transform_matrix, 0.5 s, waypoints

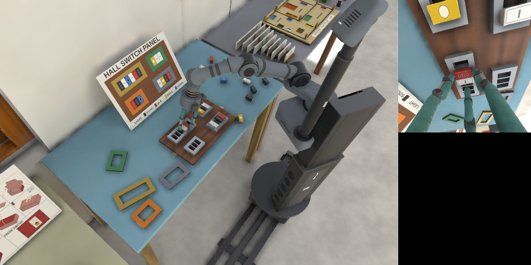R 261 640 1003, -14 27 -95, -52 -84 -16, 51. Base. Camera -592 906 2219, 53 -22 -82, -36 -93 1
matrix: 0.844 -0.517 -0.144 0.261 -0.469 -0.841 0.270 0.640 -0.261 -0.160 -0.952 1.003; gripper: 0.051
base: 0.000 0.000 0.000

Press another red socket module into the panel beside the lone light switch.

matrix: 0.845 -0.517 -0.140 0.260 -0.475 -0.843 0.252 0.641 -0.248 -0.147 -0.958 1.002; gripper: 0.066
